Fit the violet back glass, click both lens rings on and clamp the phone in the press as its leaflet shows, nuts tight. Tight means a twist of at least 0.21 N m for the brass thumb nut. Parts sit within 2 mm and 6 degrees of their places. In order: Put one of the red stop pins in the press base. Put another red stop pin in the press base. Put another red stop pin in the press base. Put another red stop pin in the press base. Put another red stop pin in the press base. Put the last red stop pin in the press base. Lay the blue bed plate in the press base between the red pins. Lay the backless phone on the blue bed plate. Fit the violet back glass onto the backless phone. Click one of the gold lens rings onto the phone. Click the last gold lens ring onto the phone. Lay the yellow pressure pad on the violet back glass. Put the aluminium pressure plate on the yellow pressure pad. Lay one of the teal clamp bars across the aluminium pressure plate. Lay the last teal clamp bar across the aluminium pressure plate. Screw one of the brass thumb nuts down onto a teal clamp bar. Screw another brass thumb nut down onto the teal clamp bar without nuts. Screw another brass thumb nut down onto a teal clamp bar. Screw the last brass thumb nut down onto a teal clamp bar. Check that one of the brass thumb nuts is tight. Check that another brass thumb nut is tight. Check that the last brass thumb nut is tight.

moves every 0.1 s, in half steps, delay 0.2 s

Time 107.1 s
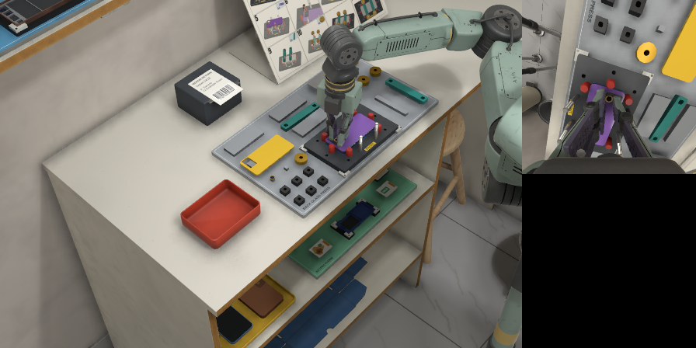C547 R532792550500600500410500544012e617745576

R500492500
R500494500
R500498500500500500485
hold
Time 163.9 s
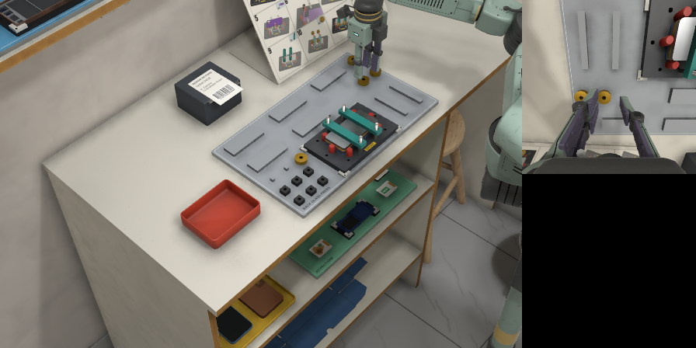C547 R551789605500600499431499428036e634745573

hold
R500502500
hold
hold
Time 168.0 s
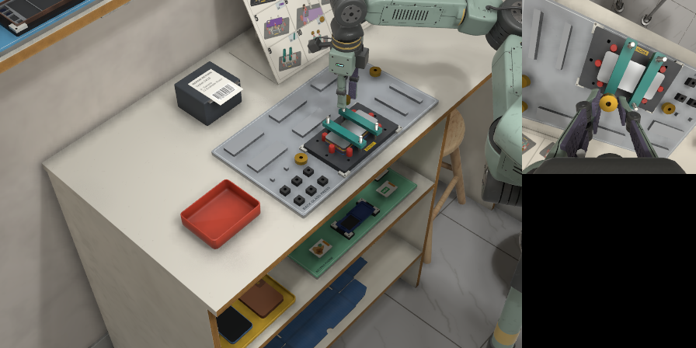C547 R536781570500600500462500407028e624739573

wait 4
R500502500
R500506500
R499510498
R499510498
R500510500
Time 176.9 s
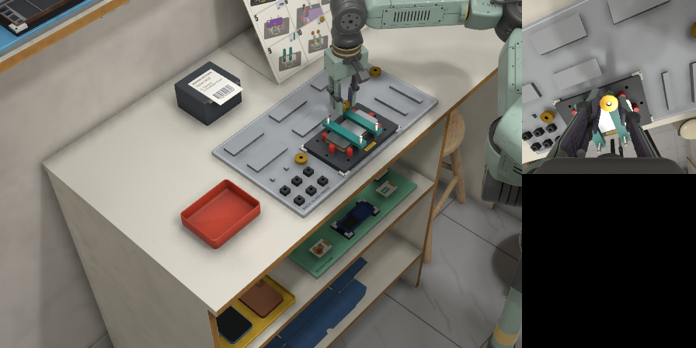C547 R536785570500600499597500522027e626731570

R502500499500624500500e498500501
R502500499500626500500e499494498
R502500499499624498500
R502500499499618498500
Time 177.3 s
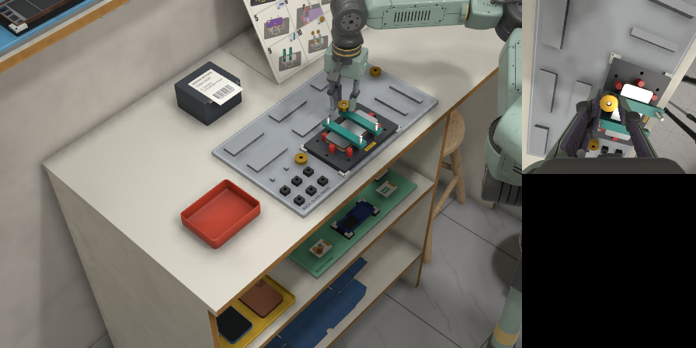C547 R536785570499600500579500439027e626731570

R502500499500574500500
hold
hold
R502500499499500498500
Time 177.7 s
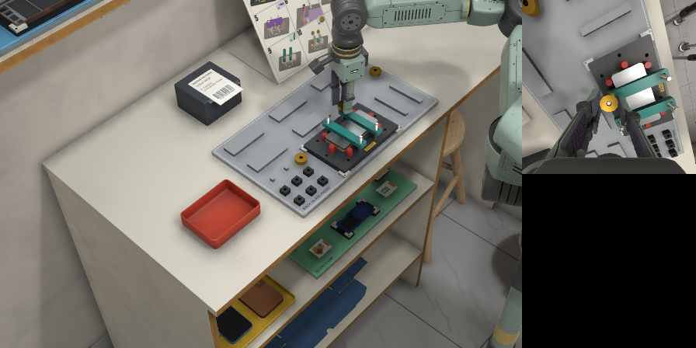C547 R536785570499600500534500406027e627727569

hold
R502500499500490500510e499498498
R502500499500450500508e498514505
R500500500499404498500
R498500501499382498500e495542518
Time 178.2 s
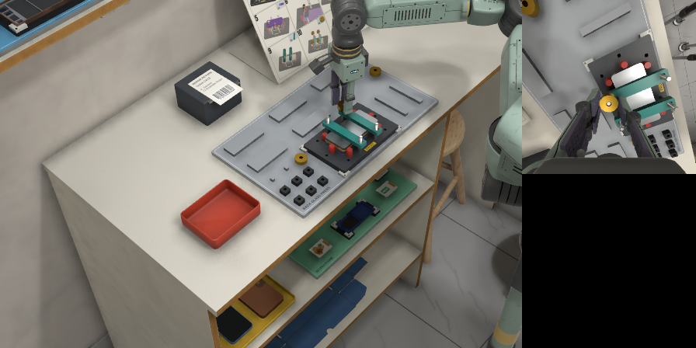C547 R536785570500600500547500412035e627728569

R498500501500376500500
R500500500500374500500e495536513
R500500500500376500500
R500500500500376500500e491534510
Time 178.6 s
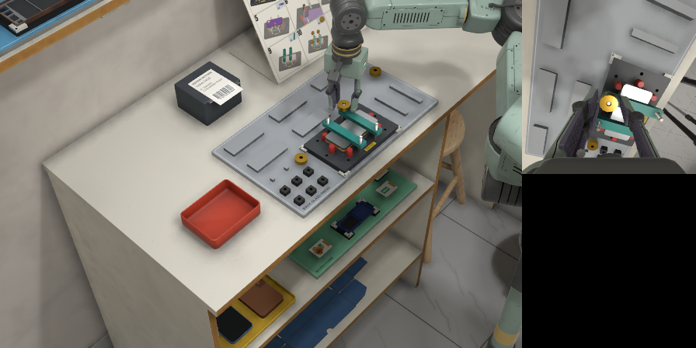C547 R536785570500600500598500479035e626737572

R500502500500376500500e497514503
R501500502500378500500e497498499
R500500500500374500500e496506502
R500500500500376500500e497496499
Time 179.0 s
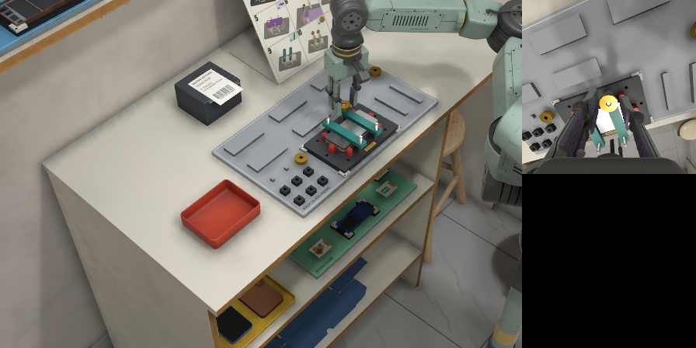C547 R536785570500600500578500563035e625741573

R498502501500374500500e498500501
R500498500500374500500e500498500
R500500500500376500500e500498500
R500500500500374500500e496506502
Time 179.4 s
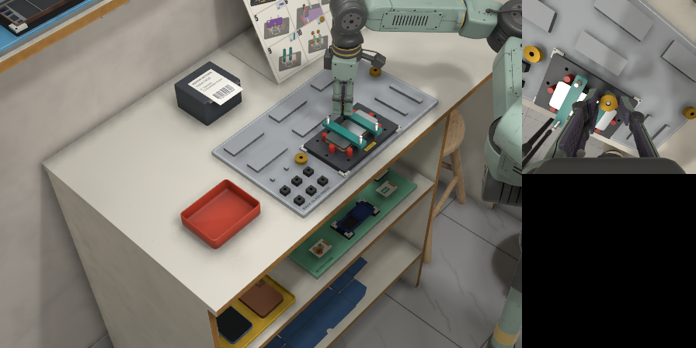C547 R536785570500600500500500600035e625741574

R498500501500376500500e497496499
R497500499500374500500e500500500
R500500500500376500500e501490497
R499500498500376500500e502496499
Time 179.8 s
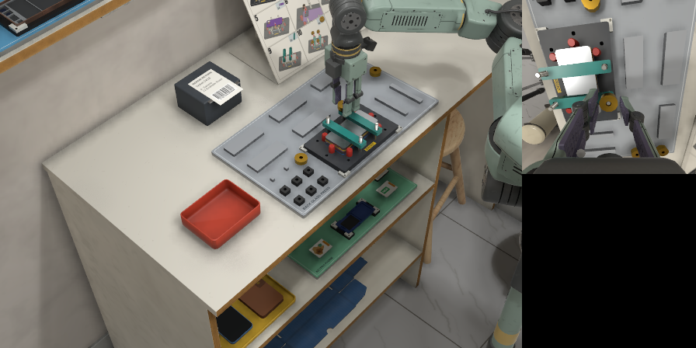C547 R536785570500600500421500562035e625741574

R500500500500376500500e499508503
R502500499500374500500e502500499
R500500500500378500500e500502500
R500500500500376500500e500500500
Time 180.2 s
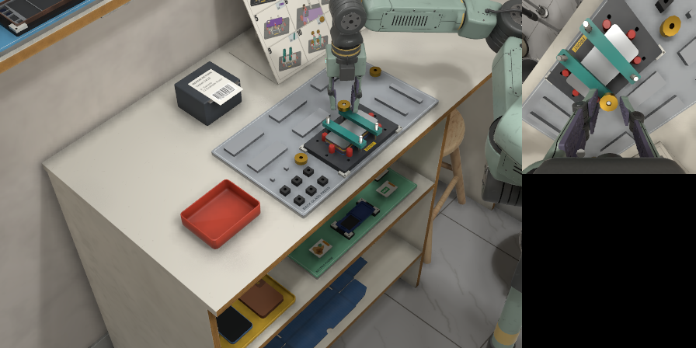C547 R536785570500600500403500477035e625741574

R499500498500392500487e504494498
R500500500500478500500e504478494
R500500500500566500500e504468489
R501500502500614500500e505462487
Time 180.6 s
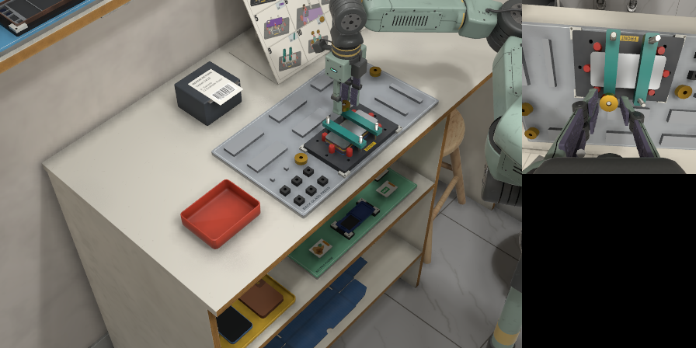C547 R536785570500600500434500425032e625739573

R501500502500622500500e507460486
R501500502500624500500
R501500502500624500493e502488495
R501500502500626500504
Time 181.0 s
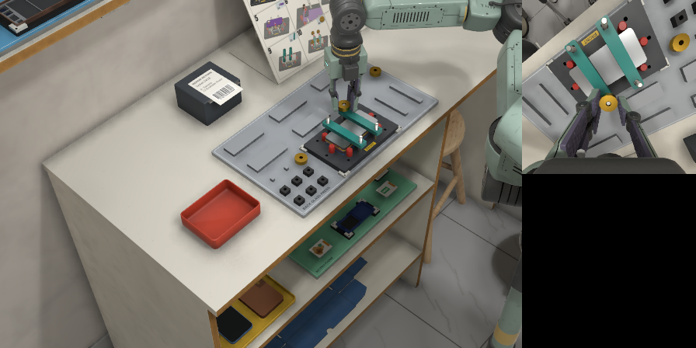C547 R536785570500600500400500499028e626731571

R501500502500622500500e501506502
R502500499502622499500
R502500499502622499500e500510504
R502500499500624500500
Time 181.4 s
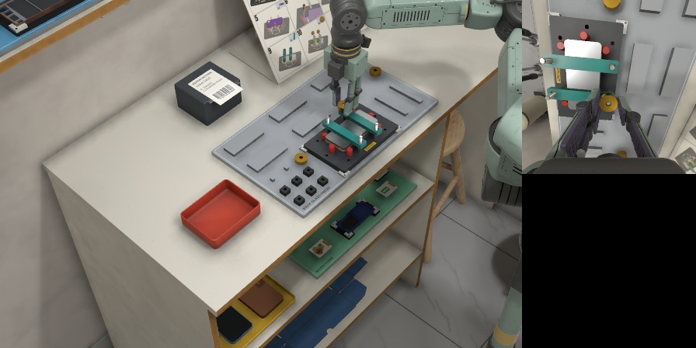C547 R536785570500600500438500578027e626731570

R502500499500626500500e498502501
R502500499500626500500
R502500499500624500500e501504502
R502500499500622500500
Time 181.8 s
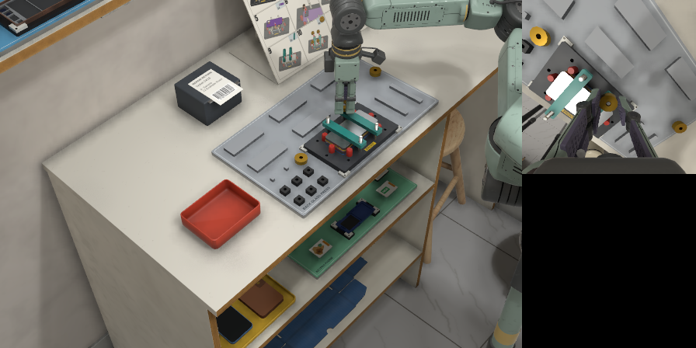C547 R536785570500600500523500597027e626731570

R500500500500624500500e499508503
R500500500500622500500
R500500500502624499500e498502501
R500500500502624499500e500498500
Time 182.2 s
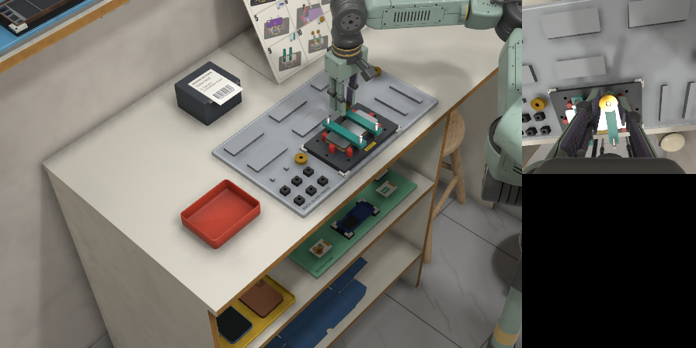C547 R536785570500600500590500544027e626731570

R500500500500624500500e499506503
R500500500500624500500e500500500
R500500500500624500500
R500500500500626500500e499494498
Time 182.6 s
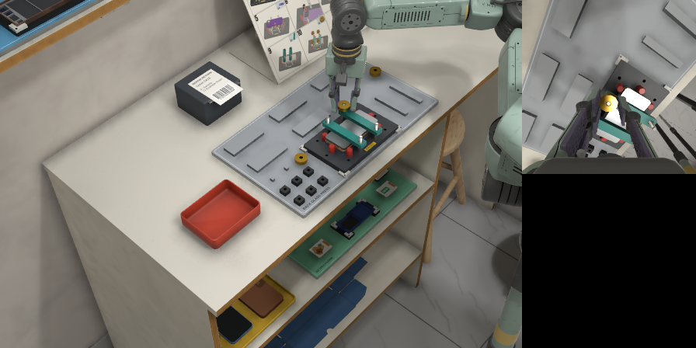C547 R536785570500600500591500458027e626731570

R500500500500618500500
R500500500500574500500
R500500500500528500500
hold
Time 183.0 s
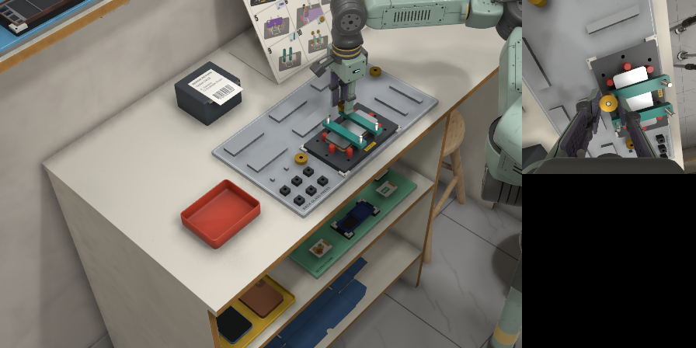C547 R536785570500600500536500407027e626729570

hold
R500500500500450500510
R501500502500400500508
R500500500500378500500e494542516
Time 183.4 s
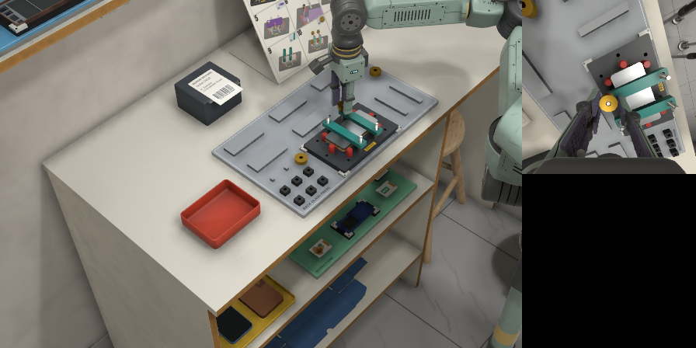C547 R536785570500600500545500411029e626730570

R500502500500378500500
R500500500500376500500e491532510
R501500502500376500500
R500500500500374500500e495508502
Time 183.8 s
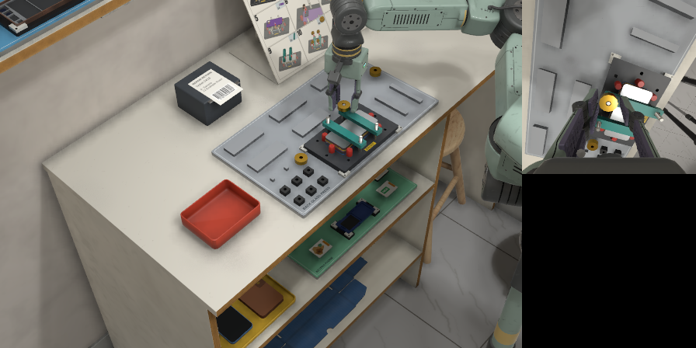C547 R536786570500600500598500479036e626739573

R500502500502374499500e498502501
R500500500502378499500e496504502
R500500500500376500500e497496499
R498500501499374498500e498500501
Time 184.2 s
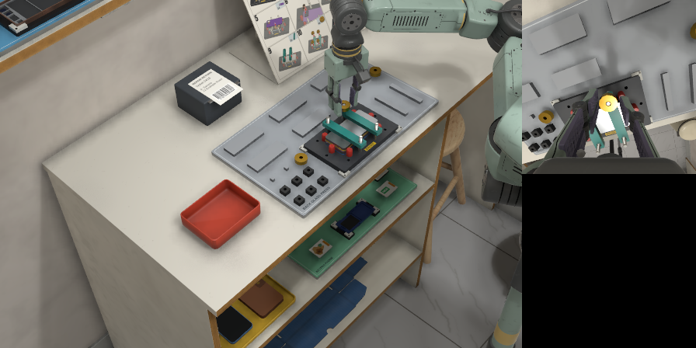C547 R536786570500600500578500563036e625741574

R498500501500376500500e497496499
R498500501500374500500e502498499
R500500500500374500500e501508502
R500500500500374500500e500500500
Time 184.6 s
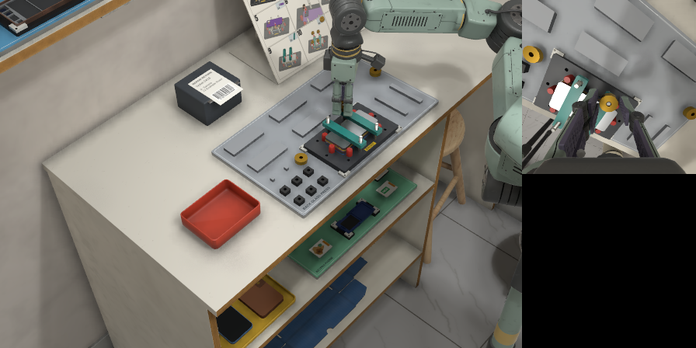C547 R536786570500600500499500600036e625741574

R499500498499378498500e498500501
R500498500500376500500e497496499
R500500500500374500500e502498499
R500500500500376500500e496506502
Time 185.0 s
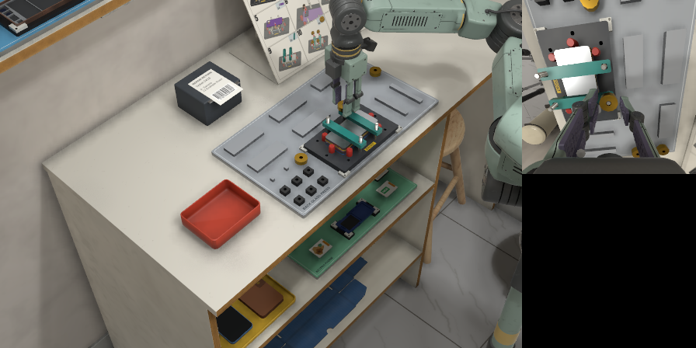C547 R536785570500600500421500562036e625741574

R499500498500378500500e497496499
R499502498500374500500e500500500
R502500499500376500500e500502500
R500500500500376500500e502498499
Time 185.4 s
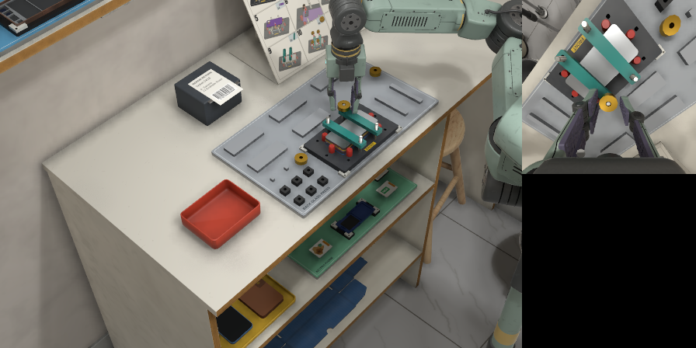C547 R536786570500600500401500488036e625741574

R500500500500392500486e500500500
R500500500500476500500
R500500500500566500500e504478494
R501500502500614500500e506462489
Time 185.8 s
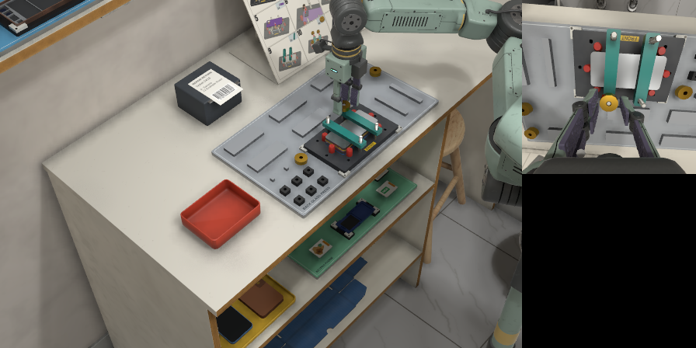C547 R536786570500600500434500425030e625741574

R500500500500624500500e505460487
R500500500500626500500e504460485
R500500500500624500500
R500500500500624500500e501492497
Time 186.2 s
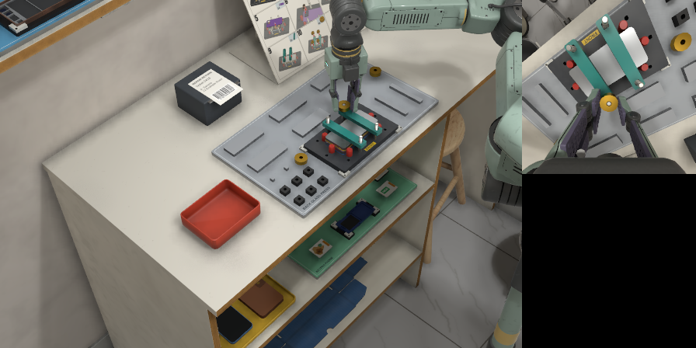C547 R536786570500600500400500500027e626733571

R500500500500626500500
R500500500500624500500e500500500
R500500500500624500500
R500500500500626500500e499506503
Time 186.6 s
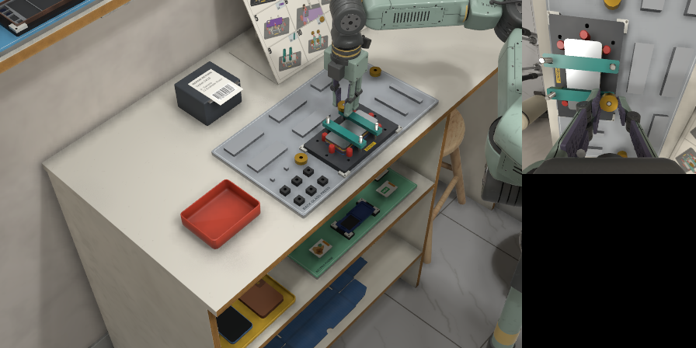C547 R536786570500600500437500578027e626731570

R500500500500624500500
R500500500502624499500e499506503
R500500500502624499500
R501500502502624499500e498502501
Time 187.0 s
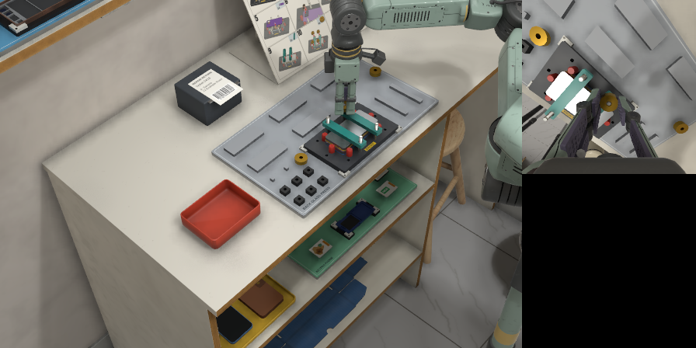C547 R536786570500600500522500598027e626732571

R501500502502624499500
R501500502502624499500e499506503
R500500500502624499500
R500500500502626499500e500498500
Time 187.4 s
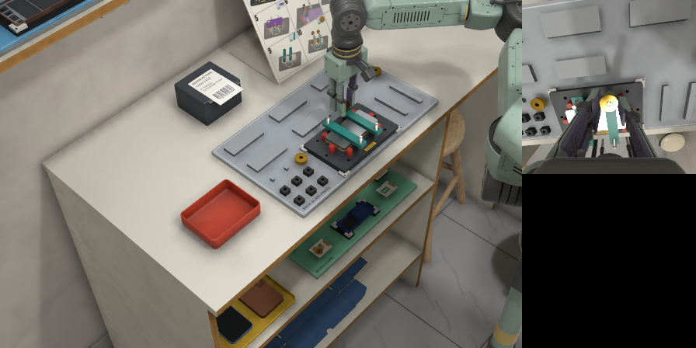C547 R536786570500600499590500544027e626732570

R502500499502622499500e500498500
R502500499502624499500e500502500
R502500499502626499500e500500500
R502500499500626500500
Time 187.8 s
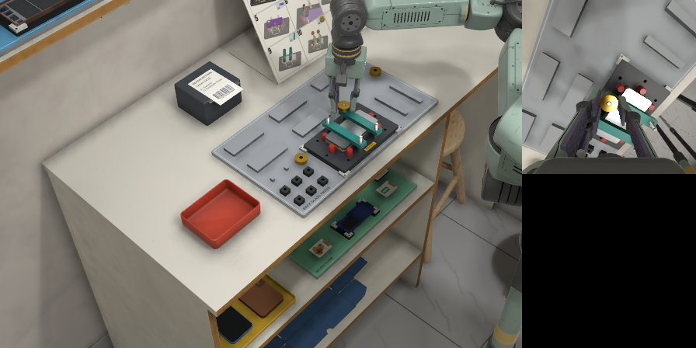C547 R536786570500600500591500458027e626732570

R502500499500616500500
R502500499500576500500e501470487
R502500499499530498500
hold
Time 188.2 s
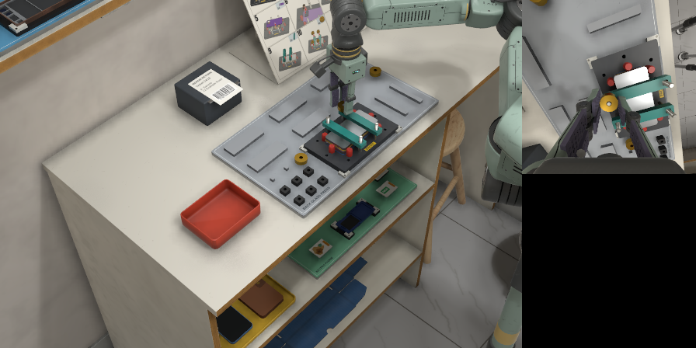C547 R536786570500600500536500407027e627728569

hold
R502500499499450498510
R502500499499400498508
R500500500500376500500e497542517
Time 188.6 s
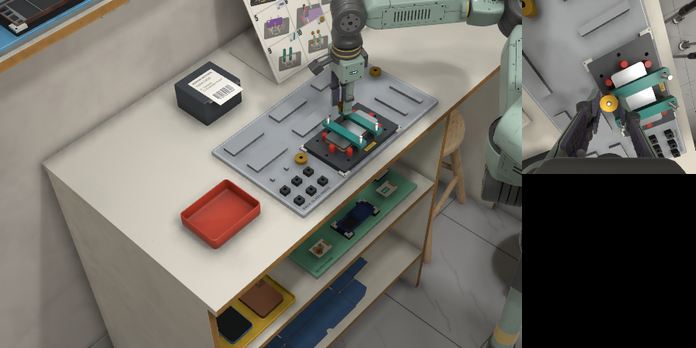C547 R536786570500600500536500407028e627727569

R500500500500376500500
R500500500500376500500e497536512
R500500500499374498500
R499500503499376498500e491534510
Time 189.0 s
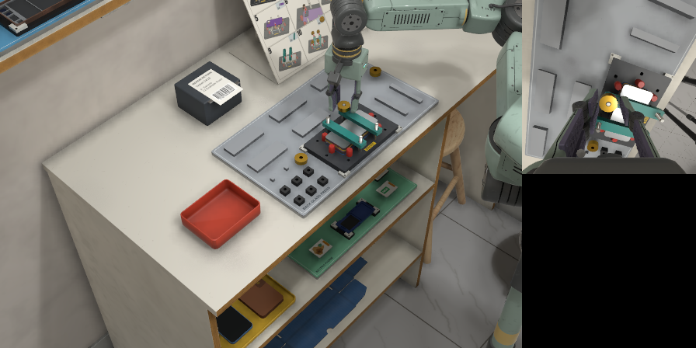C547 R536786570500600500595500468035e626735572

R498500501500376500500e496506502
R500500500500374500500e500498500
R500500500500376500500e498502501
R500502500500374500500e502498499
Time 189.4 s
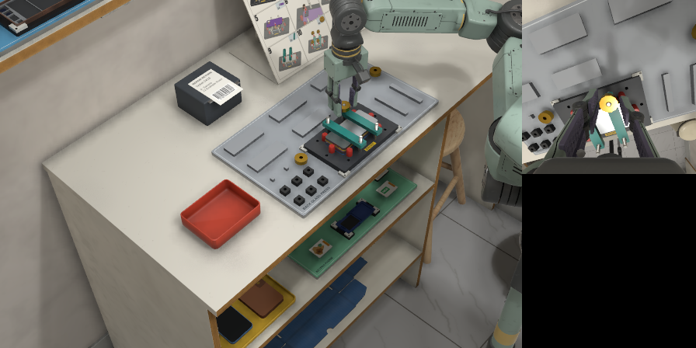C547 R536786570500600500584500554035e625741574

R498502501500376500500
R500498500500378500500e502496499
R500500500500378500500e499494498
R500498500500376500500e500500500
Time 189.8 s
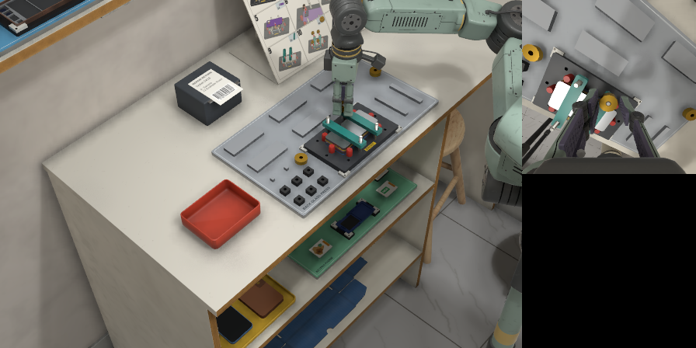C547 R536786570500600500499500600035e625742574

R499500498500374500500e497496499
R498500501500376500500e498502501
R500500500500378500500e500498500
R500502500500376500500e502498499
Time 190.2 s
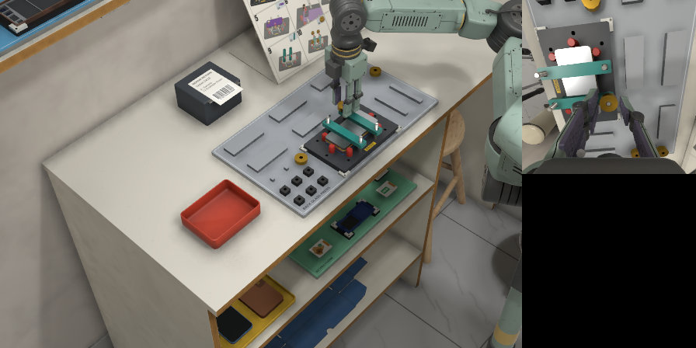C547 R536786570500600500421500562035e625741574

R500500500500376500500e496506502
R502500499500374500500e497498499
R499500498500374500500e500500500
R499500498500378500500e500500500
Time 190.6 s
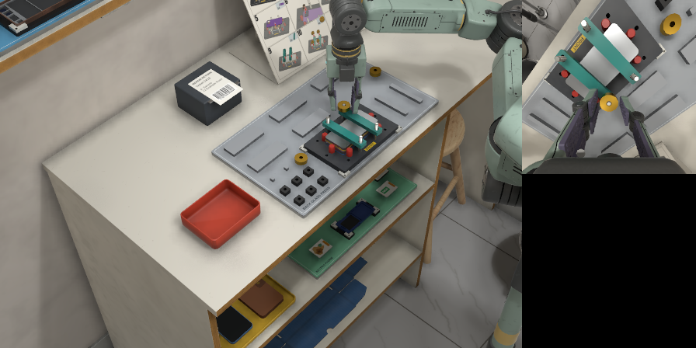C547 R536786570500600500403500476035e625741574

R500500500500392500487e499494498
R500500500500474500500e504478494
R502500499500566500500e507468490
R500500500500612500500e503462488
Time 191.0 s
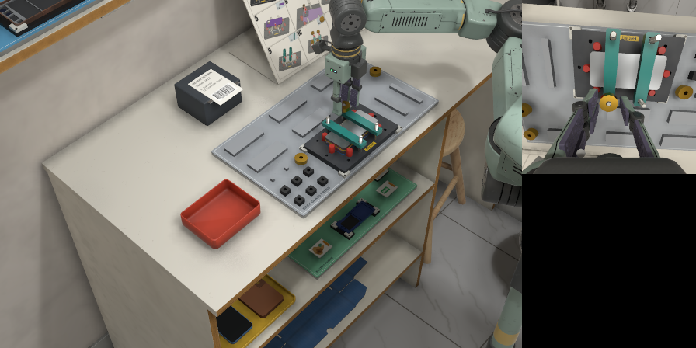C547 R536786570500600500434500425032e625739573

R501500502500624500500
R501500502500626500500e505464487
R501500502500624500493e502486495
R501500502500626500504
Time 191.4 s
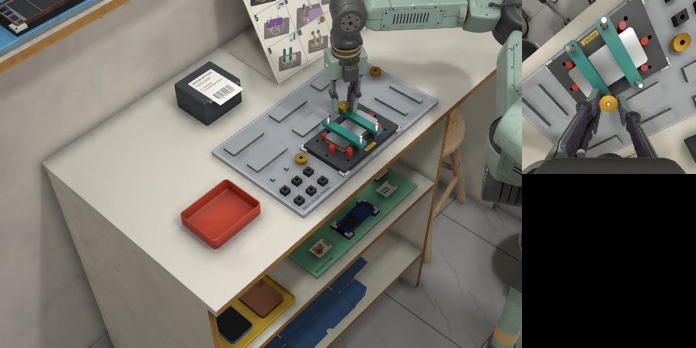C547 R536786570500600500400500499028e626732571

R501500502500624500500e499506503
R503500501502624499500
R502500499502624499500e496504502
R502500499500624500500
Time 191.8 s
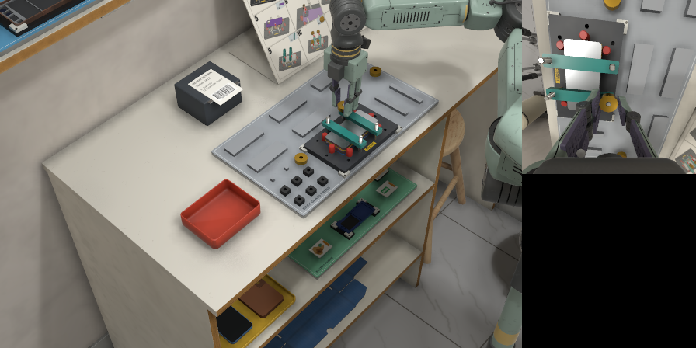C547 R536786570500600500438500578027e626731571

R502500499500624500500e501506502
R502500499500624500500
R502500499500622500500e500500500
R502500499500624500500e499496498
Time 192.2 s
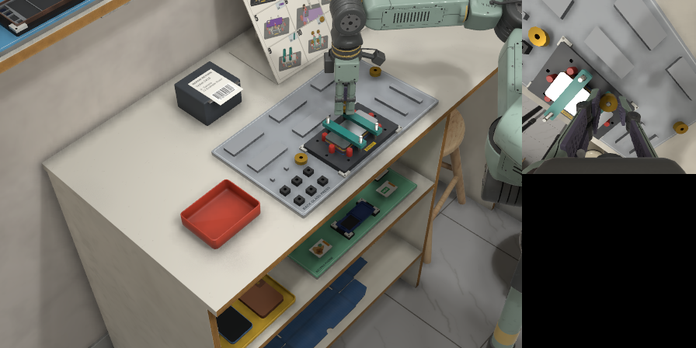C547 R536786570500600500522500598027e626731570

R502500499500624500500e499508503
R502500499500624500500e498504501
R500500500500624500500
R500500500500622500500e497496499
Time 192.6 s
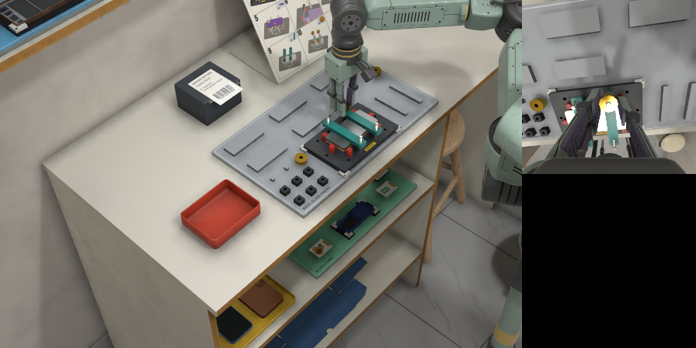C547 R536786570500600500590500543027e626732571

R499500498502626499500e499504503
R500500500500626500500e497508503
R500500500500624500500
R500500500500624500500
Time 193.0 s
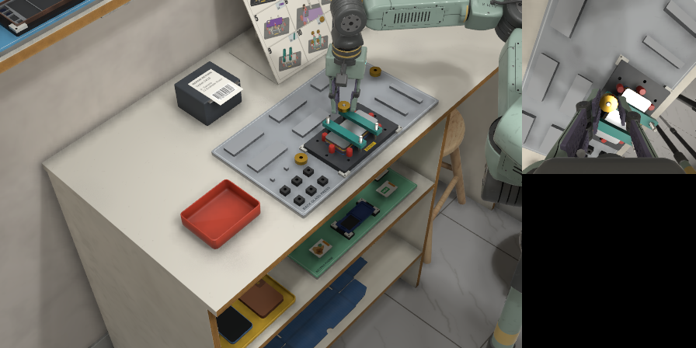C547 R536786570500600500590500457027e626732570

R500500500500616500500e500488496
R500500500500574500500e499506503
R500500500500530500500
hold
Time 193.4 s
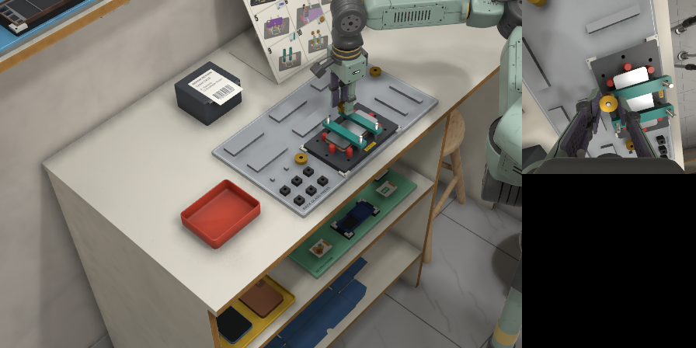C547 R536786570500600500536500407027e627730570

hold
R500500500500466500510
R500500500500432500508
R500500500500416500500
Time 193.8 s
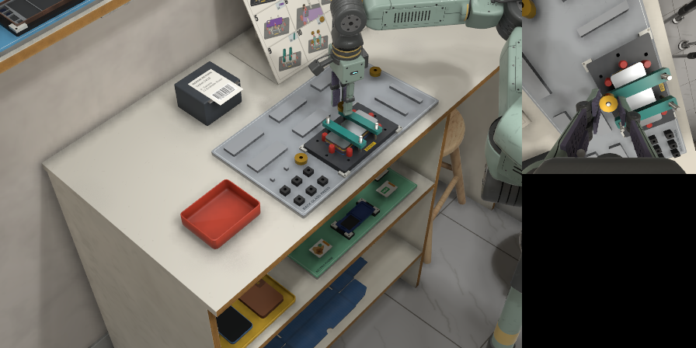C547 R536786570500600500541500409029e627731570

R500500500500416500500e495524509
R500500500500416500500
R500500500500428500486
R500502500500484500500
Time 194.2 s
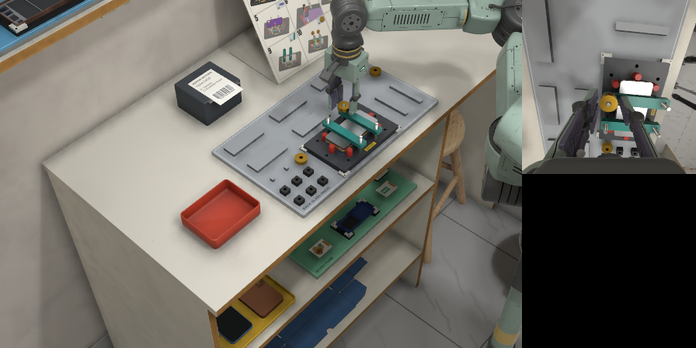C547 R536786570500600500586500449036e626737572

R500500500502544499500e498482495
R500500500502578499500
R500500500500584500500e504470489
R500500500500584500500
